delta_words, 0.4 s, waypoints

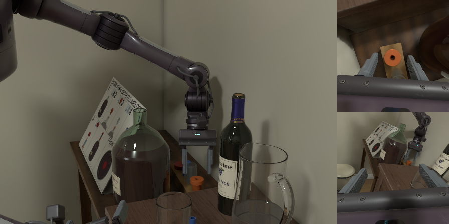R -144 490 793, 10 7 99, 91 -41 -7, 110. L 86 597 1227, -1 94 -34, -100 0 2, 61. Base. Camera 697, 0 32 95, 100 0 0

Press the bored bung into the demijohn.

R right 0 tipaway 0 L right 1 down 26 tipaway 0 B500500500
